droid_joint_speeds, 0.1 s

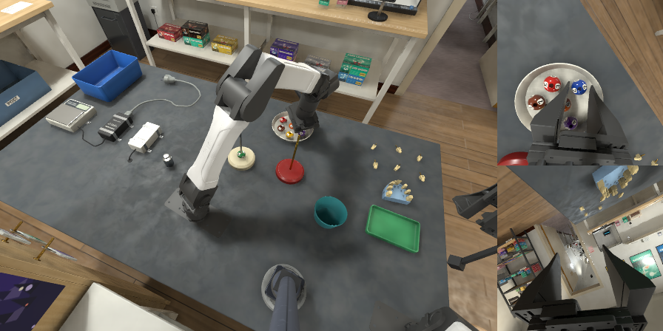R joints -15 -37 150 6 66 4, 358 -304 125, 87 19 -45, -8 96 25, 75. L joints 20 36 84 49 102 -116, 539 208 27, 26 14 -96, 70 -71 9, 36. Camera -98 36 634, 49 28 -83, 50 -86 0

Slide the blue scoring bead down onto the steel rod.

[0.00, 0.00, 0.00, 0.00, 0.00, 0.00, 0.00, 0.00, 0.02, 0.06, -0.07, 0.00, 0.00, 0.52]
